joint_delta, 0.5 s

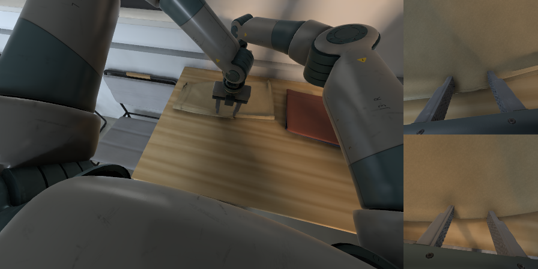R joints 95 -5 -110 47 -78 73 -135, 777 57 17, 14 1 -99, -8 100 0, 66. L joints 117 12 -127 116 -91 54 105, 544 36 24, 21 2 -98, 8 -100 0, 66. Torso joints 592. Base. Camera 120 21 501, 49 15 -86, 30 -95 0

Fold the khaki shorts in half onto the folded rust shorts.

R498499499499498497500500 L496500498497497498500500 B500500500
